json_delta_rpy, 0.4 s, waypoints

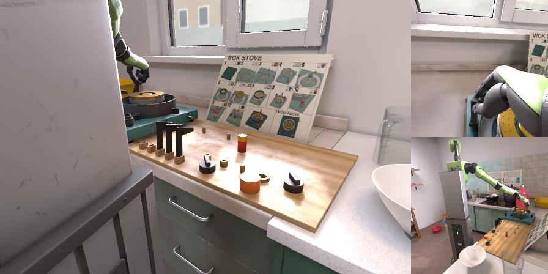R 344 -763 970, 37 -31 -88, -63 -78 1, 3, tips 15 37 124, 24 55 126, 6 56 125, -10 43 56. Base. Camera -327 76 1097, 37 -86 -35, -92 -39 -2

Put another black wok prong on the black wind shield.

{"arm": {"position": {"x": 0.7, "y": 1.4, "z": -8.9}, "rotation": {"roll": 0.6, "pitch": -0.8, "yaw": 0.9}, "grip": 0.00, "thumb": {"thumb_x": 1.5, "thumb_y": 14.0, "thumb_z": -5.0}, "index": {"index_x": -1.7, "index_y": -7.7, "index_z": -2.6}, "middle": {"middle_x": -0.4, "middle_y": -5.5, "middle_z": -2.5}, "ring": {"ring_x": 0.0, "ring_y": 0.1, "ring_z": 0.0}}, "base": {"forward": 0.1, "left": 0.0, "turn_left": 0.0}}
